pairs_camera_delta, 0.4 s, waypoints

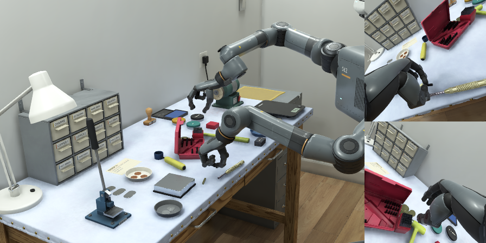R 67 -56 1924, -21 92 34, -93 -29 22, 34, tips 17 22 123, 26 72 124, 6 72 125, -13 40 67. L 112 159 1635, 16 91 39, 91 1 -41, 0, tips 17 -37 107, 24 -52 109, 6 -44 68, -13 -41 60. Camera 760, -4 -94 -35

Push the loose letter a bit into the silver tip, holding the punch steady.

R: position x=+0 y=+0 z=+0 grip=+1 thumb thumb_x=+0 thumb_y=+0 thumb_z=+0 index index_x=+0 index_y=+0 index_z=+0 middle middle_x=+0 middle_y=+0 middle_z=+0 ring ring_x=+0 ring_y=+0 ring_z=+0 | L: position x=-15 y=+28 z=-39 rotation rx=-1.2 ry=-4.4 rz=-1.9 thumb thumb_x=+1 thumb_y=-4 thumb_z=-2 index index_x=+0 index_y=+4 index_z=-2 middle middle_x=+0 middle_y=+0 middle_z=+0 ring ring_x=+0 ring_y=+0 ring_z=+0
